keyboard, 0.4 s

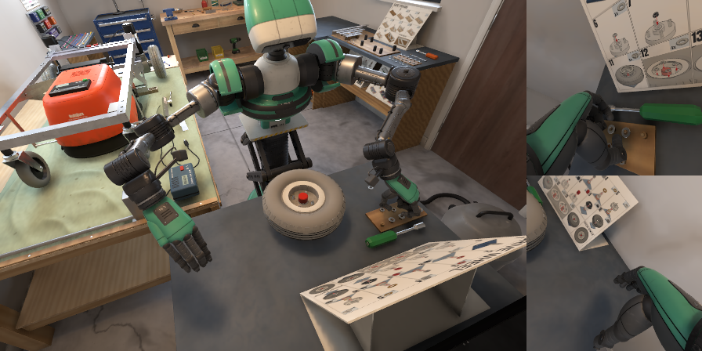R -202 496 304, 0 100 0, 74 0 -68, 95, tips 15 -8 124, 21 102 126, 4 102 125, -12 103 122, -27 100 104. L 367 639 475, -1 100 -1, -82 0 57, 14, tips 18 -26 107, 17 -68 108, 6 -44 74, -9 -40 66, -21 -39 60. Base. Camera 690, -5 69 73, 100 7 0

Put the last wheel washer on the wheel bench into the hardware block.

L> a2 r16 w22 e3 z2
